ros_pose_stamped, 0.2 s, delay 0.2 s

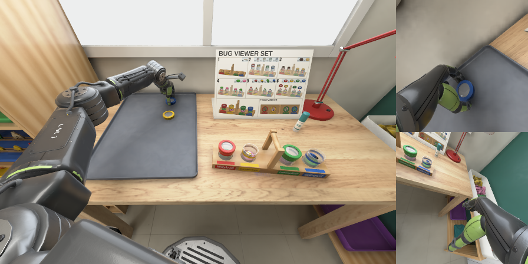R 195 -467 919, 0 0 -100, 99 -14 0, 96, tips 15 -12 123, 21 106 124, 4 106 125, -13 107 122, -28 104 102. L 687 400 762, 1 0 -100, -95 -30 -1, 57, tips 15 -11 124, 24 -83 125, 6 -83 125, -10 -40 66, -21 -39 60. Base. Head 20 45. Camera 97 27 1191, 67 24 -71, 34 -94 0
right_pose: {position: {x: 0.1950, y: -0.4666, z: 0.9188}, orientation: {x: -0.756, y: -0.655, z: -0.001, w: 0.000}}
right_gripper: {position: 0.0960}
right_thumb: {thumb_x: 0.0150, thumb_y: -0.0121, thumb_z: 0.1230}
right_index: {index_x: 0.0211, index_y: 0.1057, index_z: 0.1242}
right_middle: {middle_x: 0.0040, middle_y: 0.1064, middle_z: 0.1253}
right_ring: {ring_x: -0.0125, ring_y: 0.1067, ring_z: 0.1216}
right_little: {little_x: -0.0281, little_y: 0.1044, little_z: 0.1022}
left_pose: {position: {x: 0.6873, y: 0.4002, z: 0.7617}, orientation: {x: -0.806, y: 0.592, z: -0.001, w: 0.004}}
left_gripper: {position: 0.0567}
left_thumb: {thumb_x: 0.0149, thumb_y: -0.0112, thumb_z: 0.1241}
left_index: {index_x: 0.0236, index_y: -0.0828, index_z: 0.1253}
left_middle: {middle_x: 0.0062, middle_y: -0.0830, middle_z: 0.1252}
left_ring: {ring_x: -0.0097, ring_y: -0.0401, ring_z: 0.0662}
left_little: {little_x: -0.0210, little_y: -0.0387, little_z: 0.0597}
base: {forward: 0.0000, left: 0.0000, turn_left: 0.000}
head: {pan: 0.348, tilt: 0.783}

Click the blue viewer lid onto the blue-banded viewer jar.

right_pose: {position: {x: 0.1948, y: -0.4666, z: 0.9189}, orientation: {x: -0.756, y: -0.655, z: -0.002, w: 0.000}}
right_thumb: {thumb_x: 0.0149, thumb_y: -0.0120, thumb_z: 0.1231}
right_index: {index_x: 0.0211, index_y: 0.1056, index_z: 0.1243}
right_ring: {ring_x: -0.0126, ring_y: 0.1067, ring_z: 0.1216}
left_pose: {position: {x: 0.6872, y: 0.4001, z: 0.7618}, orientation: {x: -0.806, y: 0.592, z: -0.001, w: 0.004}}
left_gripper: {position: 0.0365}
left_thumb: {thumb_x: 0.0159, thumb_y: -0.0273, thumb_z: 0.1222}
left_index: {index_x: 0.0227, index_y: -0.0737, index_z: 0.1244}
left_middle: {middle_x: 0.0062, middle_y: -0.0741, middle_z: 0.1234}
left_ring: {ring_x: -0.0097, ring_y: -0.0401, ring_z: 0.0642}
left_little: {little_x: -0.0210, little_y: -0.0397, little_z: 0.0587}
